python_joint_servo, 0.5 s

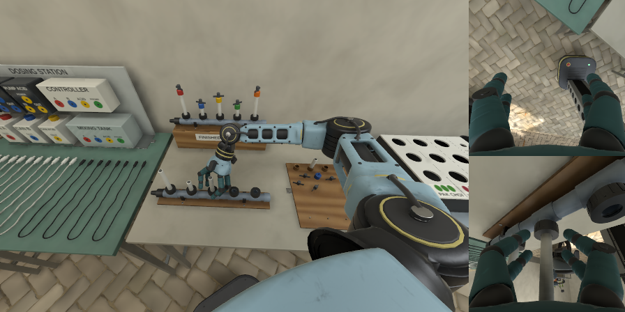R joints 73 52 -88 100 -70 67 18, 431 -115 884, -20 52 -83, -93 -36 0, 47, tips 18 -31 131, 19 32 131, -19 32 131, -19 -31 131. L joints 120 95 -96 127 -77 110 -56, 328 376 1068, 0 0 -100, 0 -100 0, 112, tips 19 66 131, 19 -66 131, -19 -66 131, -19 66 131. Torso joints 689. Base. Head -29 47. Camera 123 -38 1389, 59 -34 -73, -49 -87 0
right.servo_j([1.280, 0.909, -1.540, 1.737, -1.215, 1.167, 0.313])
right.gripper.move(0.047)
right.move_thumb(0.018, -0.031, 0.131)
right.move_index(0.019, 0.032, 0.131)
right.move_middle(-0.019, 0.032, 0.131)
right.move_ring(-0.019, -0.031, 0.131)
left.servo_j([2.094, 1.655, -1.677, 2.210, -1.350, 1.927, -0.974])
left.gripper.move(0.112)
left.move_thumb(0.019, 0.066, 0.131)
left.move_index(0.019, -0.066, 0.131)
left.move_middle(-0.019, -0.066, 0.131)
left.move_ring(-0.019, 0.066, 0.131)
torso.move(0.689)
base.move(0.000, 0.000, 0.000)
head.move(-0.512, 0.818)

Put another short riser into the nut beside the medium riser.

right.servo_j([1.422, 1.181, -1.507, 1.832, -1.167, 1.320, 0.339])
right.gripper.move(0.037)
right.move_thumb(0.018, -0.026, 0.131)
right.move_index(0.019, 0.027, 0.131)
right.move_middle(-0.019, 0.027, 0.131)
right.move_ring(-0.019, -0.027, 0.131)
left.servo_j([2.096, 1.654, -1.675, 2.209, -1.347, 1.930, -0.972])
torso.move(0.688)
head.move(-0.511, 0.818)
